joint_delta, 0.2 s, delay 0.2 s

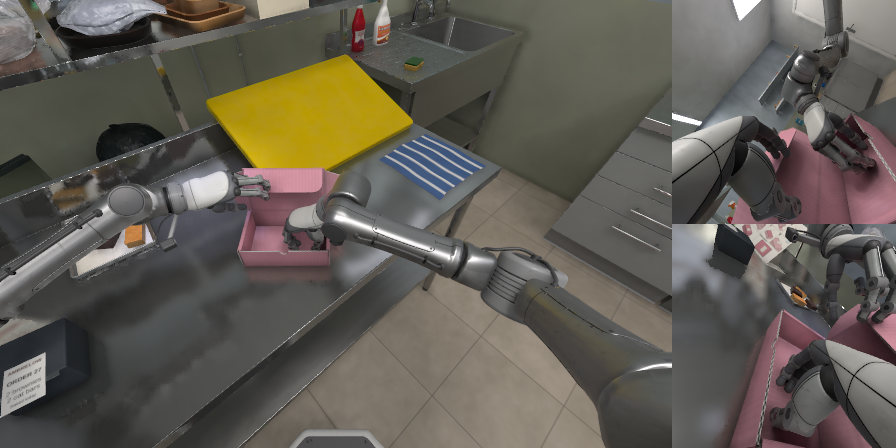R joints 47 21 -58 98 51 -62 -5, 586 81 869, 6 0 -100, 25 97 1, 30, tips 15 28 134, 25 74 135, 7 73 136, -10 44 71. L joints 22 58 -27 114 105 -29 -66, 626 196 997, 53 -46 -71, -9 80 -59, 59, tips 12 -12 134, 26 -83 135, 7 -93 135, -11 -43 71. Torso joints 783. Base. Head 0 49. Camera 128 0 1479, 66 0 -75, 0 -100 0

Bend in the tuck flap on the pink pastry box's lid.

R493496494487494510494498t501504500i501504501m500500500r500500500 L494545417563230625812497t500500500i499495501m500510500r500500500 T499 B500500500 E501500
